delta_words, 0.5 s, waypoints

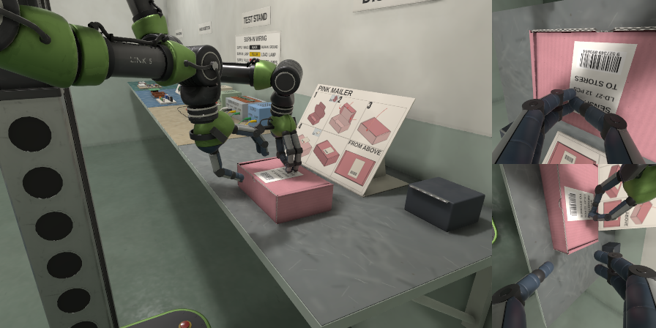R 4 241 655, 64 71 29, 65 -70 29, 59, tips 0 -39 145, 12 38 146, -12 38 146. L 115 306 793, 17 91 -37, -37 41 84, 0, tips 0 2 143, 12 -6 146, -12 -5 146. Base. Camera 403, -1 35 94, 100 2 0

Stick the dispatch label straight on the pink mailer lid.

R left 1 away 1 open 1t500500500i500500500m500500500 L left 15 down 12 near 6 tipaway 0 open 1t500502501i500499500m500500500 B500500500
